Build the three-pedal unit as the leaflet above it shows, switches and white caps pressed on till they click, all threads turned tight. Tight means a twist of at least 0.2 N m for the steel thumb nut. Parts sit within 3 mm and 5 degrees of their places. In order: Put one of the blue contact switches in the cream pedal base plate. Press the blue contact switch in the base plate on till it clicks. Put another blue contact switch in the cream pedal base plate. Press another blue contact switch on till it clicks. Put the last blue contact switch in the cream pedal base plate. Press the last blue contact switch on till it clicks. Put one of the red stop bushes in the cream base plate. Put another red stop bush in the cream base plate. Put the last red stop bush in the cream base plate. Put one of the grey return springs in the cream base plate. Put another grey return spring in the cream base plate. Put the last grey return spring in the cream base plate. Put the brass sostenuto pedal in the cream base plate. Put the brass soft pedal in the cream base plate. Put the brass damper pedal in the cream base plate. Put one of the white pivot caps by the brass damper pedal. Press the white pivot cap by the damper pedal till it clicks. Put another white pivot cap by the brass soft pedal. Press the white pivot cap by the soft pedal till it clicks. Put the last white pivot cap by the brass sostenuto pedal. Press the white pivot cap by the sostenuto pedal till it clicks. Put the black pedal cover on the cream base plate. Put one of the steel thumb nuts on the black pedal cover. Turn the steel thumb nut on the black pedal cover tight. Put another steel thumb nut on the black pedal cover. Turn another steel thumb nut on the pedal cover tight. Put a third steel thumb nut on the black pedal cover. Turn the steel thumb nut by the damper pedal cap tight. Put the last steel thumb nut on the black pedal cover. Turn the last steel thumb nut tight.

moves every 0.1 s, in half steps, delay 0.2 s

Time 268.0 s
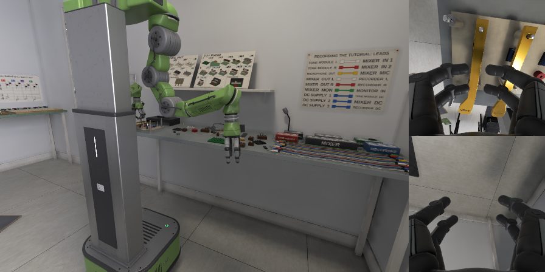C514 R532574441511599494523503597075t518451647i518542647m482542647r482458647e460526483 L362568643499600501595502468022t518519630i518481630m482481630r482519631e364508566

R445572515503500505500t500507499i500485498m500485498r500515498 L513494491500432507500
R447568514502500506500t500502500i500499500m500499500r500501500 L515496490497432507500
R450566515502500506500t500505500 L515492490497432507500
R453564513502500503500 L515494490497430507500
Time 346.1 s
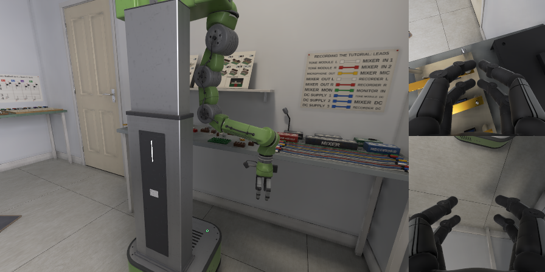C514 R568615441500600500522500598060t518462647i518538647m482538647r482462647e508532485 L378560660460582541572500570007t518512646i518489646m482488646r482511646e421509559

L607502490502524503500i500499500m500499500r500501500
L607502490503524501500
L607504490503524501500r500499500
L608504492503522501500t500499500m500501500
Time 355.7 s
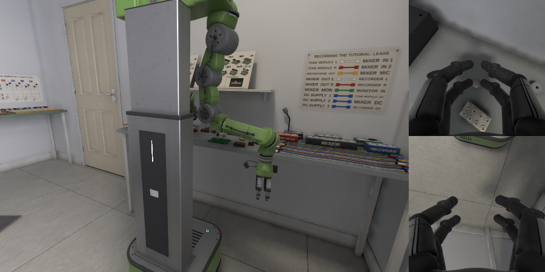C514 R568615441500600500522500598060t518462647i518538647m482538647r482462647e508532485 L475563648502572569600499497010t518513647i518487647m482486647r482513647e438516536

L393494503498478501500
L393492503498478501500r500494498
L394492504501478502500
L394492504501478502500
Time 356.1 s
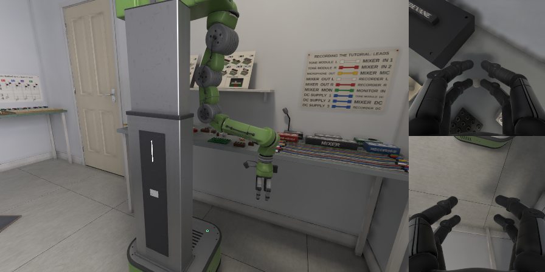C514 R568615441500600500522500598060t518462647i518538647m482538647r482462647e508532485 L449562650490573568599499515010t518513647i518487647m482486647r482513647e434516533

L393492503501478502500m500507498
L393492503500478500500
L394492504500478500500
L394492504499478503500m500507497
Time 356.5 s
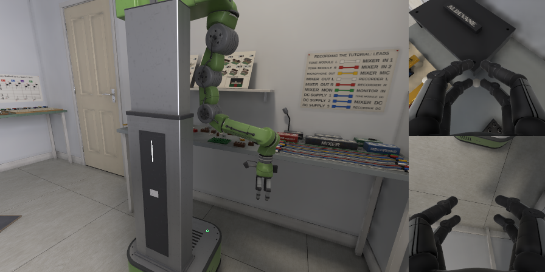C514 R568615441500600500522500598060t518462647i518538647m482538647r482462647e508532485 L428560651481572567596499528010t518513647i518487647m482486647r482513647e431516533

L394492504499478503500
L396494503500478500500
L402494501500480500500
L412498502501482502500r500493498
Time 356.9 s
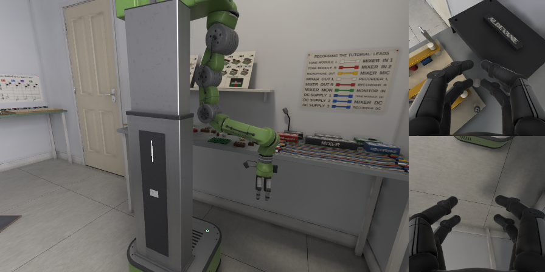C514 R568615441500600500522500598060t518462647i518538647m482538647r482462647e508532485 L402559652469572562589500545010t518513647i518487647m482487647r482514647e429516536

L433506502501486502500
L462518501501492502500
L486522500500496500500
L498522497
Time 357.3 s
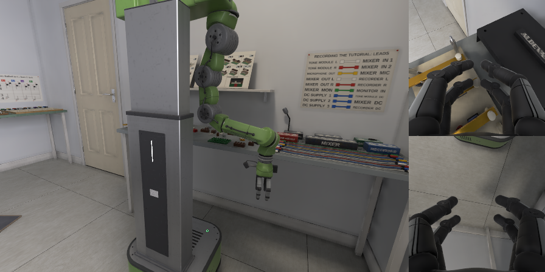C514 R568615441500600500522500598060t518462647i518538647m482538647r482462647e508532485 L385559653463572558584499555010t518513647i518487647m482487647r482514647e425515541

L501512497
L501506497r500492497
hold
hold
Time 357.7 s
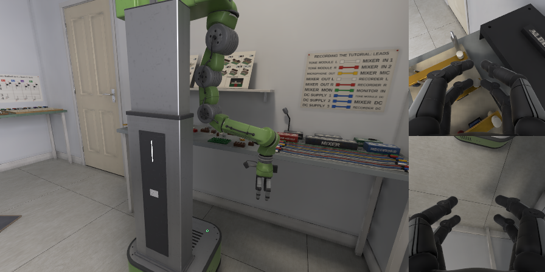C514 R568615441500600500522500598060t518462647i518538647m482538647r482462647e508532485 L385564653462572558583499555010t518513647i518487647m482487647r482514647e425516541

hold
hold
L502498499
Lr500492497
hold
L501498497
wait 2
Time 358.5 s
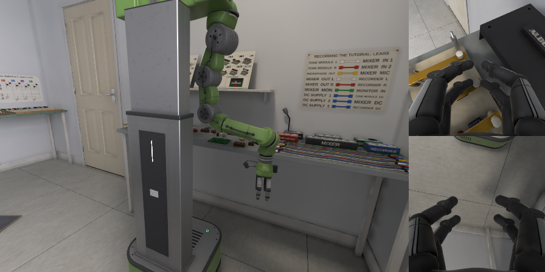C514 R568615441500600500522500598060t518462647i518538647m482538647r482462647e508532485 L385564653462572558583499556010t518513647i518487647m482487647r482513647e425516542

hold
L499500498
L496500498
L496502498
L499504498m500508497
L501506497
L502506499
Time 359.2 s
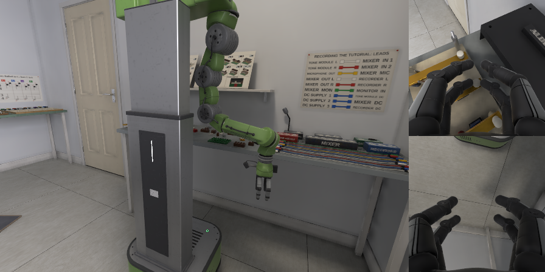C514 R568615441500600500522500598060t518462647i518538647m482538647r482462647e508532485 L384564653462572558583499555010t518513647i518487647m482487647r482513647e425516541

L502508499r500491497
L499508498
L499506498
hold
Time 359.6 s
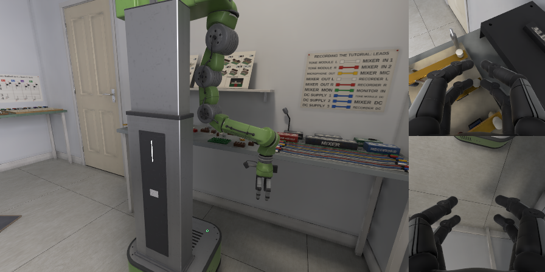C514 R568615441500600500522500598060t518462647i518538647m482538647r482462647e508532485 L384566653462572558583499556010t518513647i518487647m482487647r482513647e425517541

hold
hold
Lt500505500i500495500m500502498r500497497
Lt500507500i500493500m500499498r500500497
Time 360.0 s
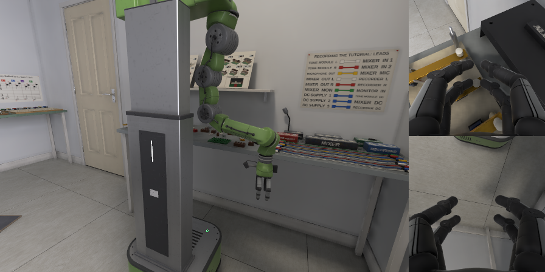C514 R568615441500600500522500598060t518462647i518538647m482538647r482462647e508532485 L384567653462572558583499555010t518513647i518487647m482487647r482513647e425517541

Lm500498498r500502497
Lm500498499r500502499
Lm500497500r500503500
Lm500496501r500504502
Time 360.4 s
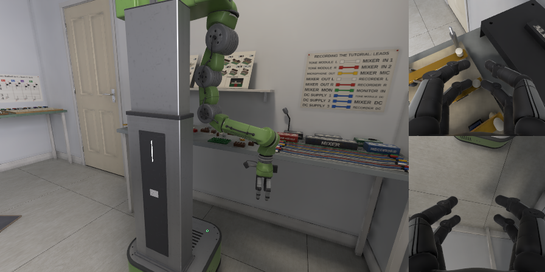C514 R568615441500600500522500598060t518462647i518538647m482538647r482462647e508532485 L384567653462572558583499555023t518520647i518481647m482485645r482515644e425517541

L501494497r500504502
L501486497r500503502
L501482497m500499501
L499480496m500499501
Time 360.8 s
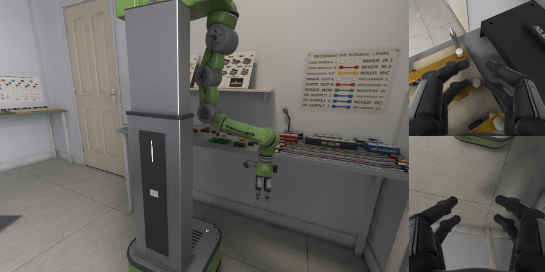C514 R568615441500600500522500598060t518462647i518538647m482538647r482462647e508532485 L384566653462572558583499555024t518520647i518480647m482481646r482519646e425517541

L501482497
hold
L499498498
hold
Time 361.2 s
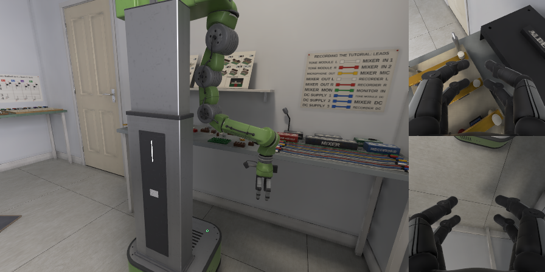C514 R568615441500600500522500598060t518462647i518538647m482538647r482462647e508532485 L385562652462572558583499555024t518520647i518480647m482480647r482520647e425516541

Lt500495500i500506500m500505500r500495500
hold
Lt500495500m500505500r500495500
Lt500495500i500506500m500505500r500495500
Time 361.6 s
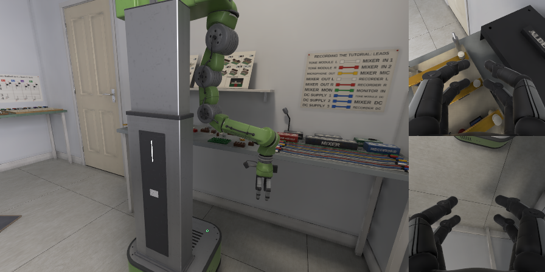C514 R568615441500600500522500598060t518462647i518538647m482538647r482462647e508532485 L384562652462572558583499555019t518518647i518482647m482482647r482518647e425516541

Lt500495500i500506500m500505500r500495500
Lt500495500i500506500m500505500r500495500
Lt500495500i500506500m500505500r500495500
Lt500495500i500506500m500505500r500495500
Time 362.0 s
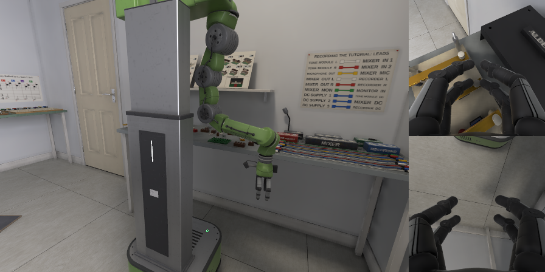C514 R568615441500600500522500598060t518462647i518538647m482538647r482462647e508532485 L384562652462572558583499555006t518511647i518489647m482488647r482512647e425516541

Lt500495500m500506500r500495500
Lt500496498i500506497m500505498r500495498
L502502499t500493497i500510495m500508496r500491496
L502506499t500495498i500508497m500506498r500494498
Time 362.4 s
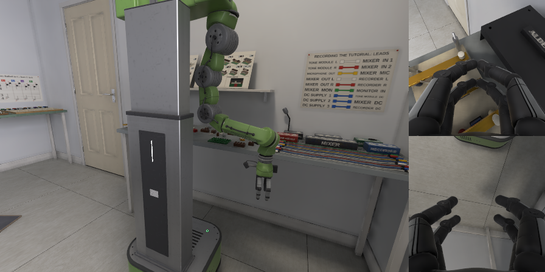C514 R568615441500600500522500598060t518462647i518538647m482538647r482462647e508532485 L384562652462572558583499555000t518507647i518493648m482493647r482507647e425516541

L499510498m500506498r500494498
L499512498
L499520498
L499528498t500496498m500505498r500495498
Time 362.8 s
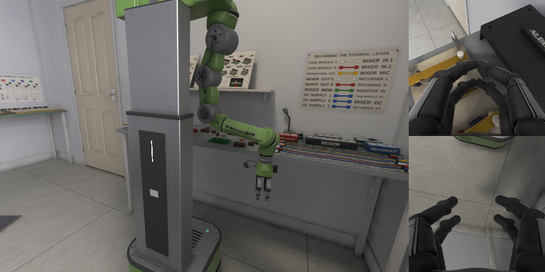C514 R568615441500600500522500598060t518462647i518538647m482538647r482462647e508532485 L384563653462572558583499555000t518506647i518494647m482494647r482506646e425516541

L498536497i500507497
L499542496
L499546496
Lt500496498i500506497m500506498
